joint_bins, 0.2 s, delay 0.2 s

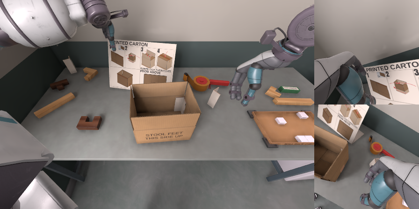R joints 124 41 -94 110 93 -78 40, 629 -55 1062, -42 -15 -90, 76 49 -43, 35, tips 21 30 153, 30 86 155, 6 86 155. L joints 97 85 -66 116 42 -86 83, 662 604 1099, 17 15 -97, -59 -78 -22, 46, tips 21 -13 153, 21 -103 155, 8 -54 92. Torso joints 453. Base. Head 31 50. Camera 195 40 1406, 55 33 -77, 52 -86 0

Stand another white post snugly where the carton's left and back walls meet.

129 122 126 121 116 127 154 77 128 128 128 128 128 128 128 128 128 128 128 128 128 128 128 128 98 128 128 128 128 128 128 128 128 128 129 128 128 128 128 128
